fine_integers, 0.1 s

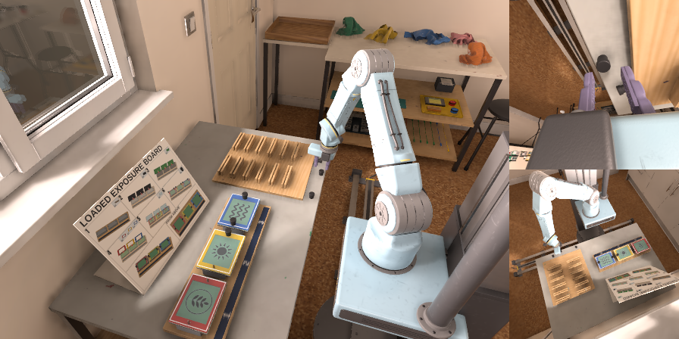R 294 -395 780, 0 -1 -100, 99 -15 0, 35. Base. Camera 244 689 1665, 24 -72 -65, -95 -30 -1
29390,-39544,78004,23776,20463,-48,3538,0,0,0

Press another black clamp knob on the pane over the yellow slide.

29461,-39474,76804,23781,20452,-48,3538,2,3,0
